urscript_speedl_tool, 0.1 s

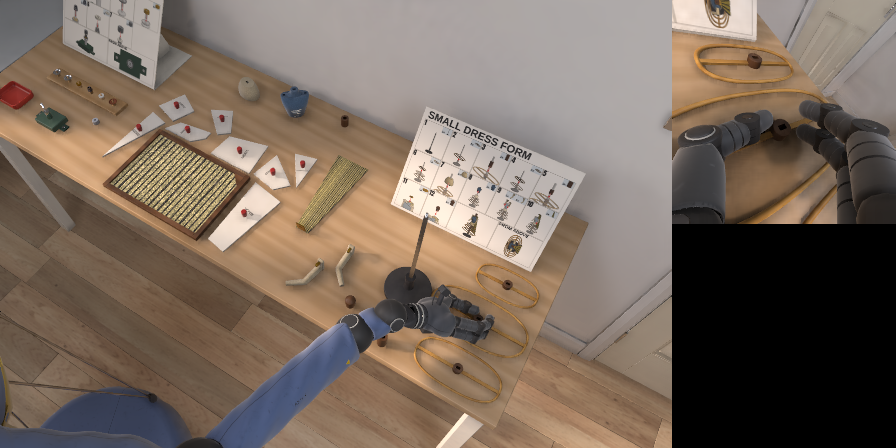R 354 1302 535, 88 44 18, 36 -37 -86, 28, tips 0 -24 175, 15 26 178, -15 26 178. Base. Camera 2087, 0 85 53, 100 0 0

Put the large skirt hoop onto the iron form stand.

speedl(in_tool([0.000, 0.000, 0.000, 0.00, 0.00, 0.00]), a=5)
rq_move(225)
set_thumb([0.000, 0.130, 0.000])
set_index([0.000, 0.000, 0.000])
set_middle([0.000, 0.010, 0.010])
set_base([0.000, 0.000, 0.00])
